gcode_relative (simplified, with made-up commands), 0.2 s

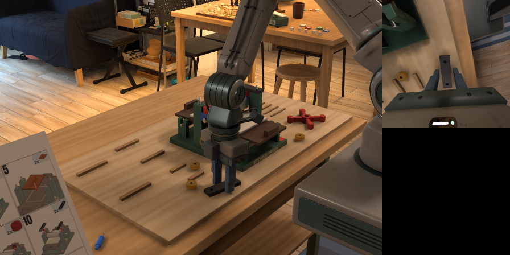R 368 184 28, 0 0 -100, -98 22 0, 35. Base. Camera -227 935 615, 61 -67 -42, -74 -67 -2

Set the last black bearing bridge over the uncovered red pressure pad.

G91 G1 X0.0 Y0.0 Z0.0 A0.0 B0.0 C-0.3 S0.4
